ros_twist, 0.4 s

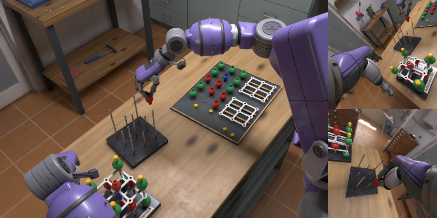R 616 -279 231, 3 2 -100, 84 55 4, 3, tips 15 37 124, 24 57 126, 6 54 125, -10 42 56. L 645 132 277, 0 0 -100, -62 79 0, 96, tips 15 12 123, 21 -106 124, 4 -106 125, -13 -107 122. Base. Camera 246 419 978, 28 -63 -73, -93 -35 -6

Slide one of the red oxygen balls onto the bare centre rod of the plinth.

right_twist: {linear: {x: 0.092, y: 0.136, z: 0.031}, angular: {x: 0.00, y: 0.00, z: 0.00}}
right_gripper: {position: 0.000}
right_thumb: {thumb_x: 0.000, thumb_y: 0.000, thumb_z: 0.000}
right_index: {index_x: 0.000, index_y: 0.000, index_z: 0.000}
right_middle: {middle_x: 0.000, middle_y: 0.000, middle_z: 0.000}
right_ring: {ring_x: 0.000, ring_y: 0.000, ring_z: 0.000}
left_twist: {linear: {x: 0.000, y: 0.000, z: 0.000}, angular: {x: 0.00, y: 0.00, z: 0.00}}
left_gripper: {position: 0.096}
left_thumb: {thumb_x: 0.000, thumb_y: 0.000, thumb_z: 0.000}
left_index: {index_x: 0.000, index_y: 0.000, index_z: 0.000}
left_middle: {middle_x: 0.000, middle_y: 0.000, middle_z: 0.000}
left_ring: {ring_x: 0.000, ring_y: 0.000, ring_z: 0.000}
cmd_vel: {linear: {x: 0.000, y: 0.000}, angular: {z: 0.000}}
